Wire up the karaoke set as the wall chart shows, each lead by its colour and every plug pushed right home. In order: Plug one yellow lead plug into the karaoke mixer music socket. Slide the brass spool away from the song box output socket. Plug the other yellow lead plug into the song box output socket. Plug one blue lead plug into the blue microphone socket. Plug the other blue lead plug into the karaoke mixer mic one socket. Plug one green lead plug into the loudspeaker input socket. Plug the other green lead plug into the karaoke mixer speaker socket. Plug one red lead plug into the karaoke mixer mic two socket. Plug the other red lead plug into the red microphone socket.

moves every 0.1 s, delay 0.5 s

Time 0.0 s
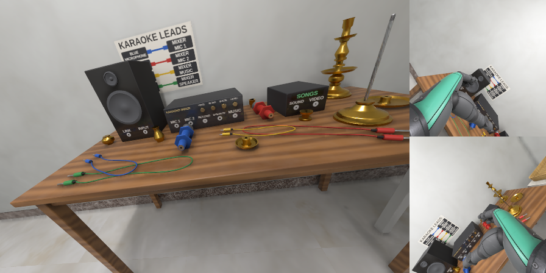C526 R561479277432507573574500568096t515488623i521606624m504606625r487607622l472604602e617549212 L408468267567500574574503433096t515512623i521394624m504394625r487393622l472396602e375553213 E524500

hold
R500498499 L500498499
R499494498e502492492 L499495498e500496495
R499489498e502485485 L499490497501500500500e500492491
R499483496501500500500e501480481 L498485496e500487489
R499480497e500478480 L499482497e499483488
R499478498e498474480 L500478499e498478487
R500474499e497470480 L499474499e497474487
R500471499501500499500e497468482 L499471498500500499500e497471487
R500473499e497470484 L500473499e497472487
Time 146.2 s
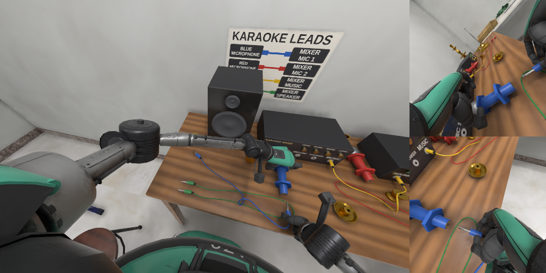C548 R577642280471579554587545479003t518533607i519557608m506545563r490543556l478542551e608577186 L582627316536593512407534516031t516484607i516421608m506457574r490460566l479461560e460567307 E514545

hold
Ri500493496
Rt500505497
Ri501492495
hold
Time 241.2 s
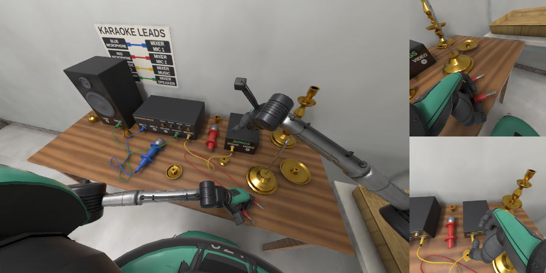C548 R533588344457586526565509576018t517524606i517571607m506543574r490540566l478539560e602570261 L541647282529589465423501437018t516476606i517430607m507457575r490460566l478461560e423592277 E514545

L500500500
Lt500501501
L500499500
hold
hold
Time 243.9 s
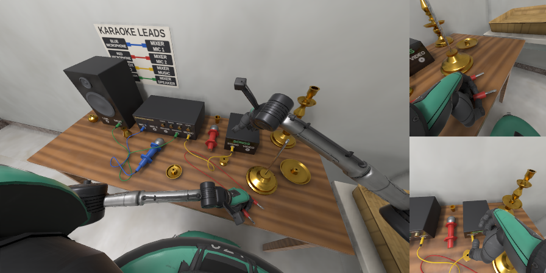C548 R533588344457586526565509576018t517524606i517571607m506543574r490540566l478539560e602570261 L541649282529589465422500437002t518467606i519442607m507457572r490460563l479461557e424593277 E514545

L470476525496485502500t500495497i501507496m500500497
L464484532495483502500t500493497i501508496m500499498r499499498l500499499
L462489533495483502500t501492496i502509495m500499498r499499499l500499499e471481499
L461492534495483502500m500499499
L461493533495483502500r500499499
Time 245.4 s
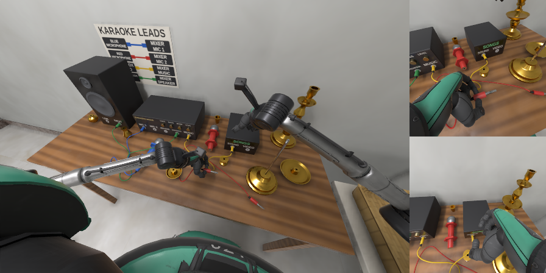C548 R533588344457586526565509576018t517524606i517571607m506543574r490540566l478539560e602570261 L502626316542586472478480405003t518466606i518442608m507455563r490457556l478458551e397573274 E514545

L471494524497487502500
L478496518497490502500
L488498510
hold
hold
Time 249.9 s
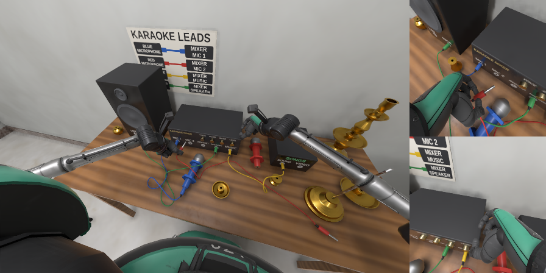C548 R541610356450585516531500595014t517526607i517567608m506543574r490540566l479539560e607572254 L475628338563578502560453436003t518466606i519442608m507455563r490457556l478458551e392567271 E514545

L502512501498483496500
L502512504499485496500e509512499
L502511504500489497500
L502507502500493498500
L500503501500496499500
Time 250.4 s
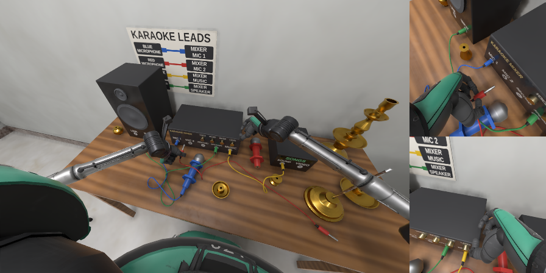C548 R541611356450585517531500595015t517526607i517568608m506543574r490540566l479539560e607572254 L476632337565574518574444462003t518466606i519442608m507455563r490457556l478458551e395574270 E514545

hold
L500500500
hold
hold
hold
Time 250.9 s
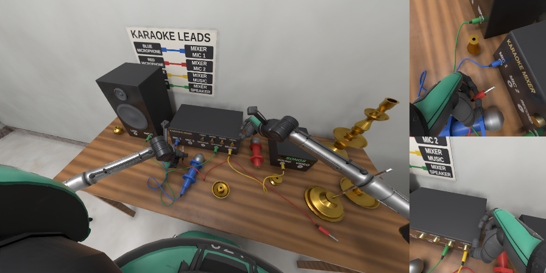C548 R541610356450585517531500595015t517526607i517568608m506543574r490540566l479539560e607572254 L477637339564570531577439481003t518466606i519442608m507455563r490457556l478458551e399580268 E514545

L500500502497502501500
L501501503493505501500
L502502505490508502500
L502503507487510503500
L503503508485511503500
L504503508485511503500t501496498i501506497
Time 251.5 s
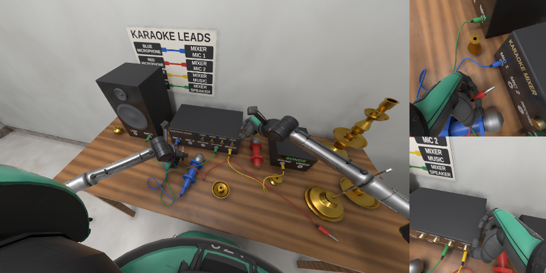C548 R541610356450585517531500595015t517526607i517568608m506543574r490540566l479539560e607572254 L477637339564570532577439482003t518466606i519442608m507455563r490457556l478458551e400580268 E514545

L504504508486511503500t501497499i501505498
L503503509487510503500
L503502511491506502500
L504500513496503501500
L503500509
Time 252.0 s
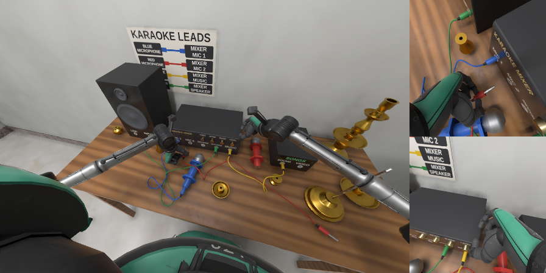C548 R541610356450585517531500595015t517526607i517568608m506543574r490540566l479539560e607572254 L478639341563577506577438483003t518466606i519442608m507455563r490457556l478458551e404581275 E514545

hold
hold
hold
hold
hold
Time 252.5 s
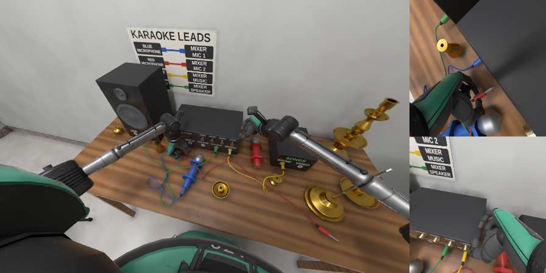C548 R541610356450585517531500595015t517526607i517568608m506543574r490540566l479539560e607572254 L480641346560579486577438483003t518466606i519442608m507455563r490457556l478458551e413582284 E514545

hold
L499499500
hold
hold
L500500500
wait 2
L501500501
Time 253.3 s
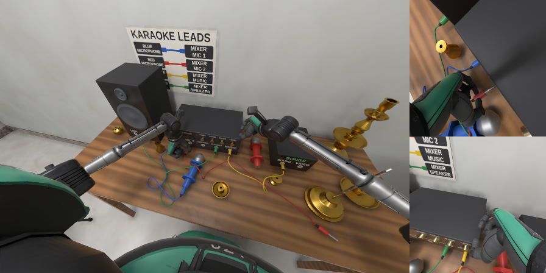C548 R541610356450585517531500595015t517526607i517568608m506543574r490540566l479539560e607572254 L480641346560579487577438483003t518466606i519442608m507455563r490457556l478458551e414582285 E514545

L501499503
L502499505499501501500
L502499506499502501500
L502500506
L501500506
L502500506
L502499506
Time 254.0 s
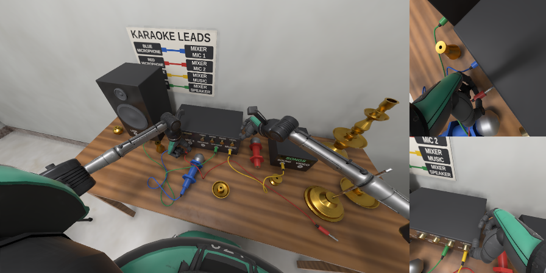C548 R541610356450585517531500595015t517526607i517568608m506543574r490540566l479539560e607572254 L480641347560579487577438483003t518466606i519442608m507455563r490457556l478458551e415582285 E514545

hold
hold
L500500500
hold
hold
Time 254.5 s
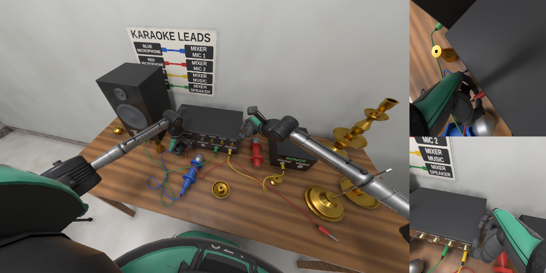C548 R541610356450585517531500595015t517526607i517568608m506543574r490540566l479539560e607572254 L481641350559579485577439482003t518466606i519442608m507455563r490457556l478458551e417582287 E514545

R493500503500497499500 L500499500503499501500
R483500507500494498500 L500499500507498503500
R469499512500490497500 L500500500510497505500
R460499517499487495500 L500500500510497506500
R453499520499485494500 L500500500510497506500e496499498
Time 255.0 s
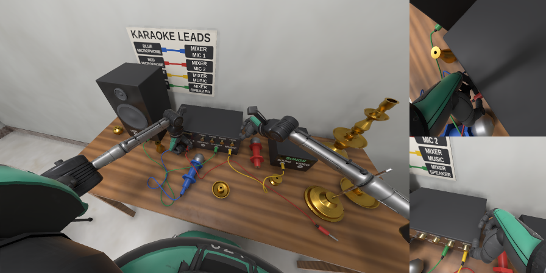C548 R541610356450585517531500595015t517526607i517568608m506543574r490540566l479539560e607572254 L481641351559579485577439482003t519467606i519442608m507455563r490457556l478458551e418582288 E514545

R450499521499484494500 L500500500510497505500
R451501520500483494500e460488534 L500499501510496505500
R454504519500484494500e459487530 L500499500510496505500
R468510513500488495500e467492520 L501499500510497506500
R483517507500493497500e478500509 L501500500510497506500
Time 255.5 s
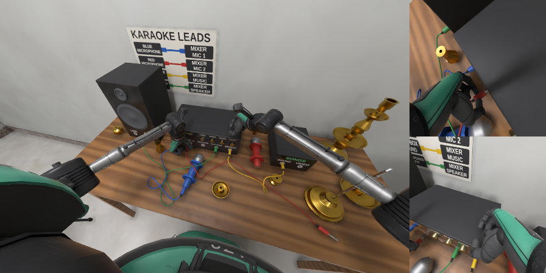C548 R525611362453588506513500599015t517526607i517568608m506543574r490540566l479539560e596571266 L481641352553585500583448477003t519467606i519442608m507455563r490457556l478458551e416582286 E514545

R495519502501497499500e489504501 L501499500510497505500
R499517500 L501499500510497505500
R501514499 L501499502507498504500
R501517499 L502501505
R501519499t499500501i499500501 L502501508t499496498
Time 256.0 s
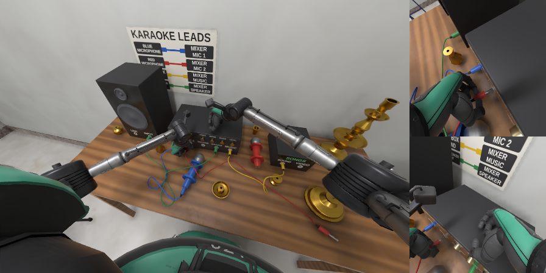C548 R506614369461592495490501599015t517526607i517568608m506543574r490540566l479539560e580567278 L481641352545588516588459475003t519467606i519442608m507455563r490457556l478458551e416583285 E514545

R501520500t498499502i499501501 L502501510i501506496
R501520499498500499500t499501501i500499500r500500499l500500499 Lt500494497i501508496
R501520499t499503501i500497500m500500497r500500497l500500497 L501500507t501493496i501509495
Rt499506501i501494500l501500497
Rt498506501i500494500m500500497r500500497 Lt501491495i502510494
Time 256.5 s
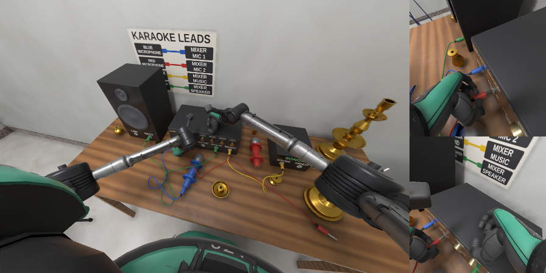C548 R505618371461592497488498599014t519527605i518568606m506543574r490540566l479539560e577568280 L481641355539588528591468474003t518467606i519442609m507455563r490457556l478458551e417584286 E514545

Rm500500497r500500497l501501497 Li502511494
Rt498501502i500499502m500500497r500500497 Lt502489494i503512493
Rt498499503i500501503m500500497r500500497l500500498 L501500506t503482489i504518488r500500501
Rt497497503i499502503m500500497r500500497l500500498 L502500508t503479487i504521485
Rt497496504i499503504r500501498l500501498 L504499510i502522485
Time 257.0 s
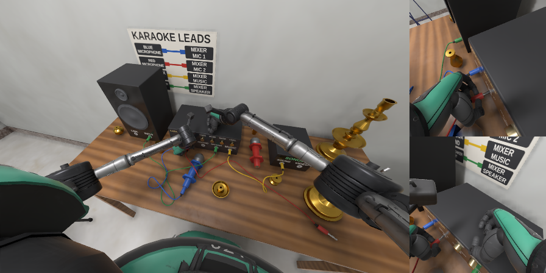C548 R505618371461592497488498599009t520530603i518564604m506543571r490540563l479539557e577568280 L481641356539588528591468474003t517466606i518441608m507455563r490457556l478458551e418584286 E514545

Ri499504504m500501499r499502500l500501500 L504499512t505479487i504522485r500499499
Rt497495504m500500501 L504499513
Rm500500503r500500502l500499502 L504499514
Ri499505504m500500504r500499503l500499502 L504499513
Rl500499503 L503498513
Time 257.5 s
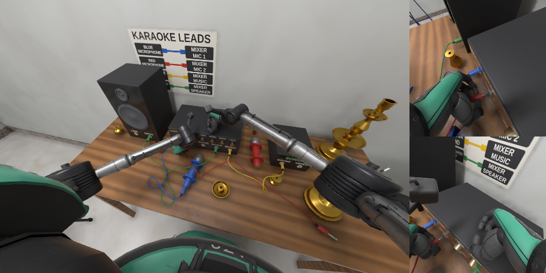C548 R505619371461592497488498599005t520533602i519562603m507543567r490540559l479540554e577568280 L481641357539588528591468474003t515466606i519441608m507455563r490457557l478458551e419584287 E514545

Rm500500502r500500502 L503498512
Rt497494504m500500502r500500502
Rl501500501 Lt506478486
hold
Rm500500501r500500501
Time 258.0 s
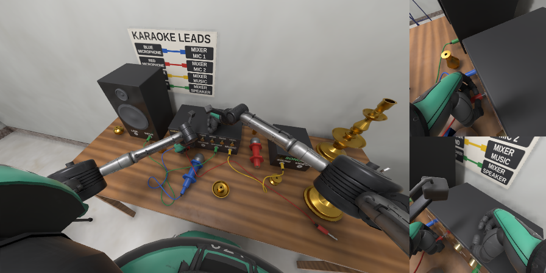C548 R505619371461592497488498599005t520533602i519562604m507544570r490540562l478540556e577569280 L482642360539588527591468474003t515466607i518442609m507455563r490457556l478458551e421584288 E514545

Rl500500501 L502499508
L502500510
L502500511
L502500511
Rm500500501
hold
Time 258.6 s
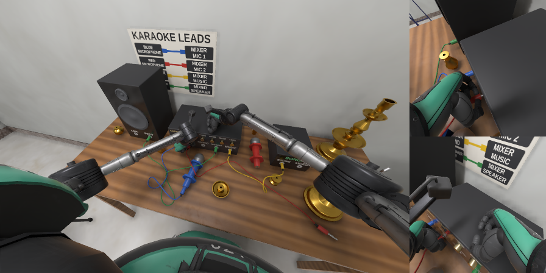C548 R505619371461592497488498599006t520532602i519562604m507544572r490540564l479539558e577569280 L482642361539588527591468474003t516466607i518442609m507455563r490457556l478458551e422584289 E514545

hold
R502519499 L501500508
R502520499 L501500509
L502500510
R502521499 L502500511
hold
L502500511
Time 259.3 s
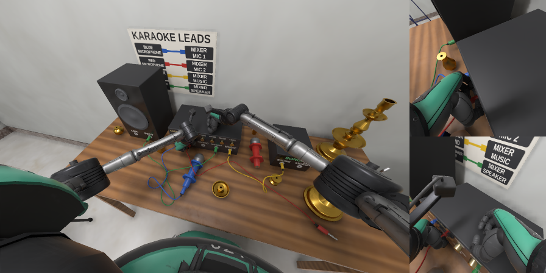C548 R505619371461592497488498599006t520532602i519562604m507543573r490540564l479539558e576569280 L483642363539588528591468474003t516466607i518442609m507455563r490457556l478458551e423584289 E514545

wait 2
R502518499t497494504r500500501 L501500509t502488494i502512493
R502515499t497493504i498506504 L501500507t501500500i500501500
R502510499t497492504i498506504m500500501r500500501l500500501 L501500506t500501500i500499500
R502505499i498507504r500500501 Lt501502500i500498500
R502499500t497492504i499508504 L500500505t500503500i500497500
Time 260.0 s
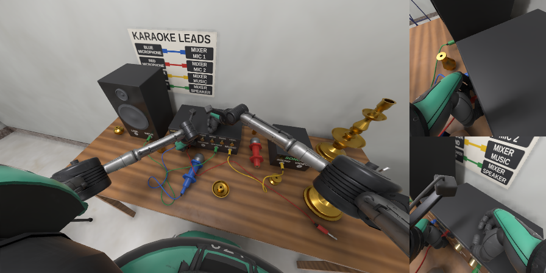C548 R505619372461592497488498599006t520533602i519562603m507544573r490540564l479539558e576569280 L483642364539588527591468474003t516466607i518442609m507455563r490457556l478458551e423584290 E514545

R502492501t497492504i499507504 L500499504t500504501i500496501
R503485500499499499500t497494503i499505503 L498491501500502500500t500508500i499489500m500501504r500502504l500502502
R507478498500497498500t499499500i499500500 L497481497501505500500t500508500i498486500m500502507r500501503l501503503
R519477490501494495500t501502499i500498499 L498472492501510501500t501505499i499487498m500502507r500502507l500502505e482488501
R531477481501491493500 L502468488501514502500t501501500i499492499m499500506r500500504
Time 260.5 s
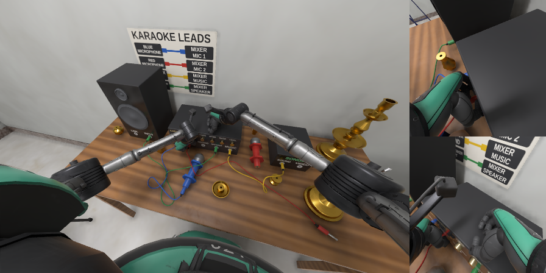C548 R505618370461592496488499599011t519528604i518566606m507543574r490540566l478539559e577568279 L483642363539588528591468474005t516468607i518441608m507455563r490457556l478458551e423584289 E514545

R541479475501488491500e540487487 L507470490501517502500i500501500m499499504r500500504l500500502
R545481473501486491500e541485484 L511475494502518501500i500505501m500499503r500500502l501500502
R547483472501486490500 L512480497502519501500
R546484472500487490500 L513483498502519501500r500500502l500500502
R546483472500487490500 L514485499502519501500i500501500r500501502l500500502
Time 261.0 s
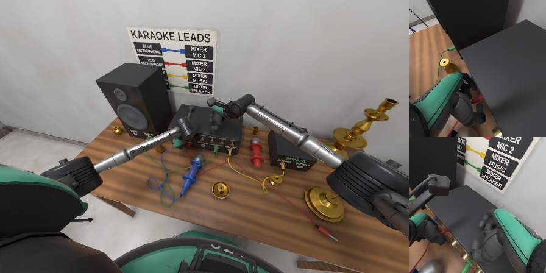C548 R511609367467594494482500598018t517523607i517570608m507544574r490540566l478539559e582565278 L483634359541588525588469465020t516477606i517426607m507458570r490459561l478461555e419582287 E514545

R546483472501486490500 L514485500503519501500
R545484473501486490500 L516483502504520501500
R543486476500487490500 L517483504503521501500i500499500
R537488480499490492500 L517485504502521501500
R528491485500492494500 L515486501502520501500e497490506
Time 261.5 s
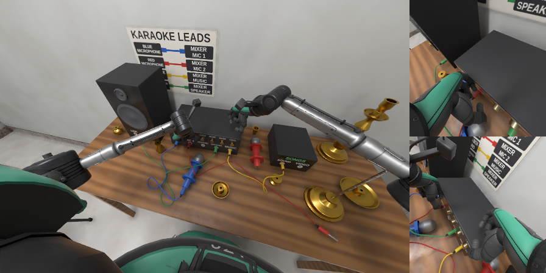C548 R537599352487599492459502591017t517524607i517569608m507544574r490540566l478539559e605557267 L489622356545588513572473435018t517476607i517430608m506456574r490459565l479461559e412576289 E514545

R514494490500495497500 L514485498503519501500e497490506
L513484498503519501500
L514484499502519501500
L513486500502518501500
L512488500502515500500
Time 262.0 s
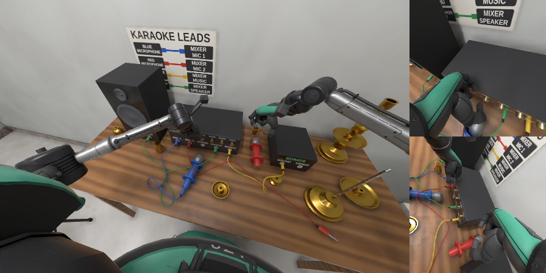C548 R556592340503600493443508582017t517524607i517569608m507544574r490540566l478539559e617552255 L496614356546589502545478414018t517476607i517430608m506456574r490460566l479461559e411572291 E514545

R501500500 L509491499501511500500
L505494499501506500500
hold
hold
hold
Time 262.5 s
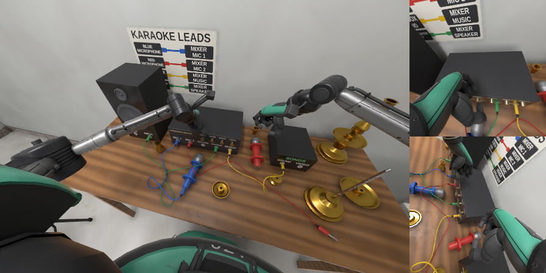C548 R558592339505600493441508581017t517524607i517569608m507544574r490540566l478539559e618551255 L503606355543590492516483403018t517476607i517430608m506456574r490460566l479461559e411569294 E514545

B499499501
B497494504
B493487508
B488479513
B484472517
B481466521
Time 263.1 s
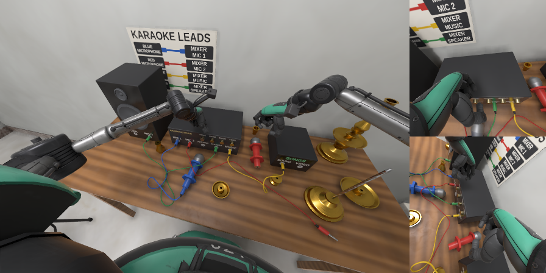C548 R558591339505600493442508581017t517524607i517569608m507544574r490540566l478539559e618551255 L504605355543590491511484402018t517476607i517430608m506456574r490460566l479461559e411568295 E514545

B479462524
B477458527
B476455528
B475453529
B475452529
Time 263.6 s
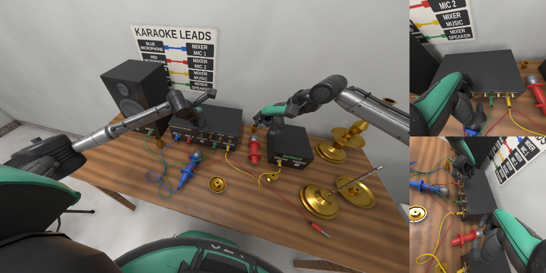C548 R558591339505600493442509581017t517524607i517569608m507544574r490540566l478539559e617551255 L504605355543590490511484402018t517476607i517430608m506456574r490460566l479461559e411568296 E514545

B475453529
B476456528
B478460525
B480464522
B483470519
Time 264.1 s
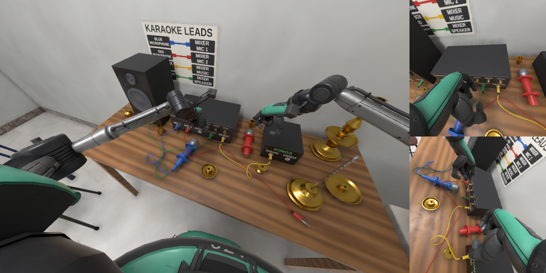C548 R558591339505600493442508581017t517524607i517569608m507544574r490540566l478539559e616551255 L504605355543590491511484402018t517476607i517430608m506456574r490460566l479461559e410568297 E514545

B487476515
B491483510
B495491506
hold
hold
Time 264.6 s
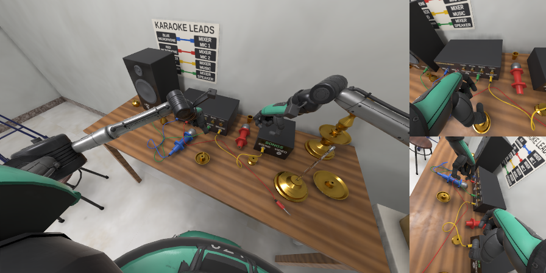C548 R558591339504600493442508581017t517524607i517569608m507544574r490540566l478539559e616551255 L504605355543590491511484402018t517476607i517430608m506456574r490460566l479461559e410568297 E514545

hold
hold
hold
hold
hold
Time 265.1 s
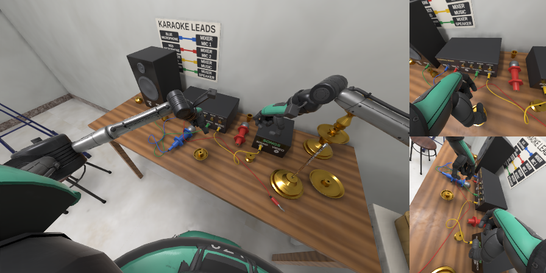C548 R558592339504600493442508581017t517524607i517569608m507544574r490540566l478539559e617551255 L504605355543590491511484402018t517476607i517430608m506456574r490460566l479461559e411568295 E514545

hold
hold
hold
L508502493500504500500
L517505486501508499500
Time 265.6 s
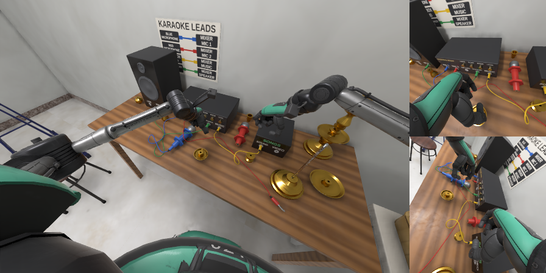C548 R558591339504600493442508581017t517524607i517569608m507544574r490540566l478539559e617551255 L504605355543590491511484402018t517476607i517430608m506456574r490460566l479461559e411568295 E514545

L527509478502513499500
L533511473502516499500
L538512469502518498500
L540513467502519498500
L541514467502520498500e517509503
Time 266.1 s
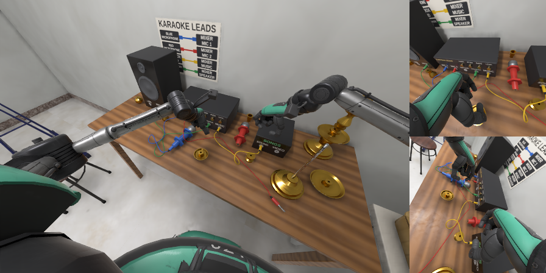C548 R558591339505600493442508581017t517524607i517569608m507544574r490540566l478539559e618551255 L506605353543590489508484402018t517476607i517430608m506456574r490460566l479461559e412569295 E514545

L541514467502520498500e519508504
L540513467502519498500
L540513467502519498500
L541513467502519498500
L541513467502520498500
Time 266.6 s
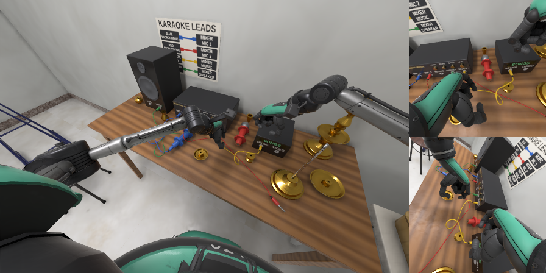C548 R558592339505600493442508581017t517524607i517569608m507544574r490540566l478539559e618551255 L524611338540589480478488403018t517476607i517430608m506456574r490460566l479461559e418574295 E514545

L541512467502520498500
L541513467502519497500e531504504
L541514467502519497500
L539516468502519498500
L534518472502517498500
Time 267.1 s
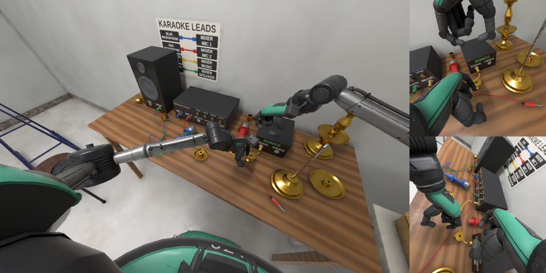C548 R558592339505600493442508581017t517524607i517569608m507544574r490540566l478539559e618551255 L545618321534589470446493416018t517476607i517430608m506456574r490460566l479461559e430579297 E514545

L527521477501515498500
L515520487501510499500
L505517496501505499500
L500510500500501499500
L499505500
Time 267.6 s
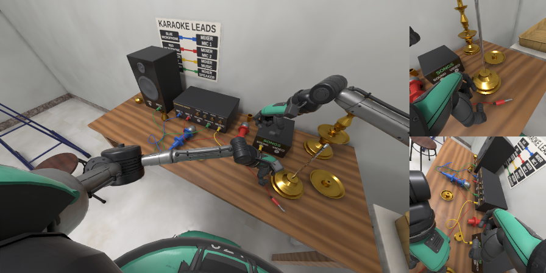C548 R558592339505600493442508581017t517524607i517569608m507544574r490540566l478539559e618551255 L566626304526589463420498439018t517476607i517430608m506456574r490460566l479461559e447581298 E514545

hold
hold
hold
L500507493500498500500
L500515486500496500500
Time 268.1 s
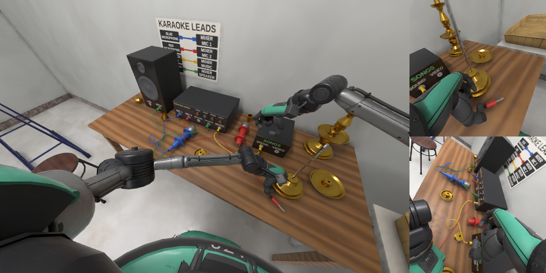C548 R558592339505600493442508581017t517524607i517569608m507544574r490540566l478539559e618551255 L571634299523589461414500450018t517476607i517430608m506456574r490460566l479461559e455583297 E514545

L500522482500495500500
L500525484501495500500
L500524489
L500518495
L500510500
hold
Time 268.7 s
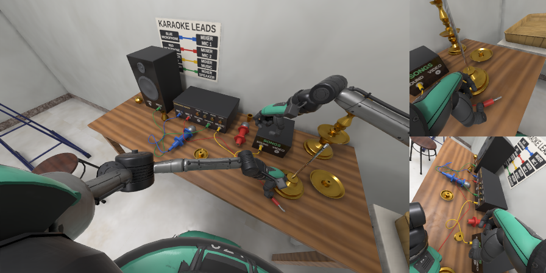C548 R558592339505600493442508581017t517524607i517569608m507544574r490540566l478539559e618551254 L571637296524589461415500447018t517476607i517430608m506456574r490460566l479461559e454585295 E514545

hold
L499500500
hold
L500502500
L500504500
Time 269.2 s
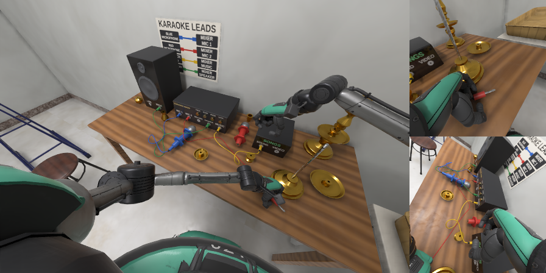C548 R558592339505600493442508581017t517524607i517569608m507544574r490540566l478539559e618551255 L571647292526589463417500444018t517476607i517430608m506456574r490460566l479461559e455590289 E514545

L500506500
L500506500
L500500500
hold
hold
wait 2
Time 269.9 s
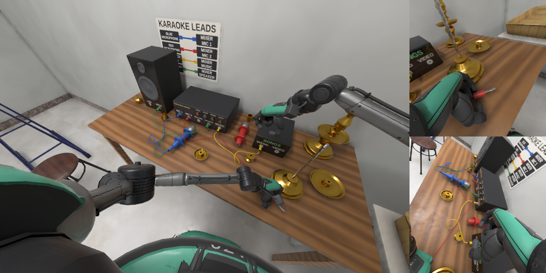C548 R558592339505600493442508581017t517524607i517569608m507544574r490540566l478539559e618551255 L571649292526589463417501444018t517476607i517431607m506456574r490460566l479461559e455590289 E514545

hold
Lt500499500
L500500499t501495500i501505500
L500501499499500500500
L500501499i500505500
Lt500498500i500505500
